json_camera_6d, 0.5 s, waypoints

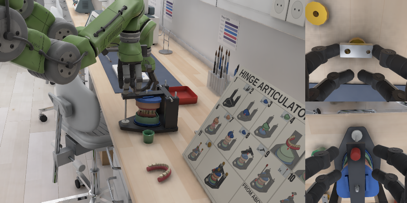R -73 -43 1083, -4 91 40, -27 -40 88, 43, tips 18 -29 147, 18 30 147, -18 30 147, -18 -29 147. L -41 -39 1366, -4 91 40, -96 8 -27, 36, tips 18 26 147, 18 -27 146, -18 -10 141, -18 10 141. Base. Camera 1396, 4 -91 -41
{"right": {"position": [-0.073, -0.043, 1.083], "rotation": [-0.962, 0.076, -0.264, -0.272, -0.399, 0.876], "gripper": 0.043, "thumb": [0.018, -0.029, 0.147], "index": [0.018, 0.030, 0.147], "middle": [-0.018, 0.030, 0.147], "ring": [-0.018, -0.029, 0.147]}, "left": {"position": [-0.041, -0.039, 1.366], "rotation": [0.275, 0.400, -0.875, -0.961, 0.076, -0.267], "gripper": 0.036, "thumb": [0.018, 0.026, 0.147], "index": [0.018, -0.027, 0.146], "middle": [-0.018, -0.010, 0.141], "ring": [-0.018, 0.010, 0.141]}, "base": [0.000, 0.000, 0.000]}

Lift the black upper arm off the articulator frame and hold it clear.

{"right": {"position": [-0.074, -0.025, 1.090], "rotation": [-0.960, 0.081, -0.268, -0.278, -0.402, 0.873], "gripper": 0.026, "thumb": [0.018, -0.020, 0.145], "index": [0.018, 0.017, 0.144], "middle": [-0.018, 0.019, 0.144], "ring": [-0.018, -0.018, 0.144]}, "left": {"position": [-0.041, -0.039, 1.365], "rotation": [0.275, 0.400, -0.874, -0.961, 0.076, -0.267], "gripper": 0.022, "thumb": [0.018, 0.012, 0.142], "index": [0.018, -0.008, 0.141], "middle": [-0.018, -0.010, 0.141], "ring": [-0.018, 0.010, 0.141]}, "base": [0.000, 0.000, 0.000]}
